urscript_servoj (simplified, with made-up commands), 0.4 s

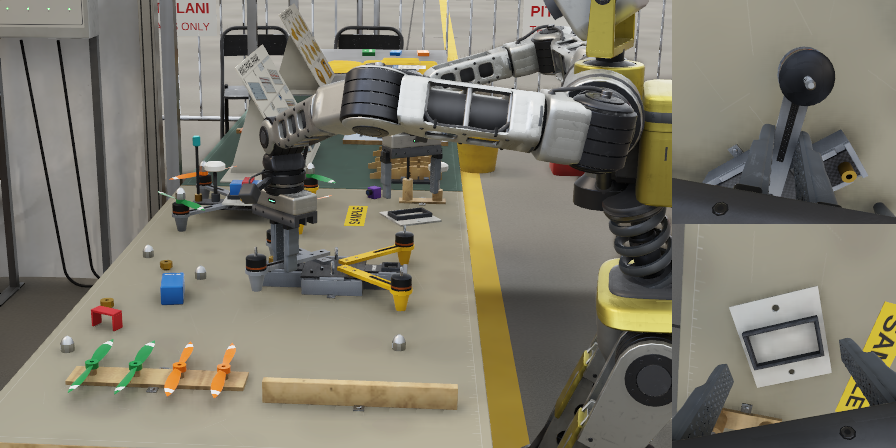R joints 105 74 -118 96 -87 75 -106, 416 -424 60, 0 0 -100, 80 60 0, 96. L joints 100 16 -118 72 -72 69 105, 526 89 61, 0 0 -100, 82 -58 0, 18. Torso joints 421. Base. Camera 32 1699 619, 24 -93 -28, -97 -25 0
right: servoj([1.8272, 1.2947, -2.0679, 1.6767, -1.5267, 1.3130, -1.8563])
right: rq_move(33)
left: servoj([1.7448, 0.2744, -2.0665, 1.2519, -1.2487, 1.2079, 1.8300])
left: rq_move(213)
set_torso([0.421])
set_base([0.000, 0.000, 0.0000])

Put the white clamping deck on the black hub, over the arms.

right: servoj([1.7692, 1.2788, -2.0799, 1.6590, -1.5404, 1.2460, -1.8546])
left: servoj([1.7203, 0.2658, -2.0825, 1.2478, -1.2723, 1.1821, 1.8412])
left: rq_move(255)
set_base([0.000, 0.000, 0.0003])
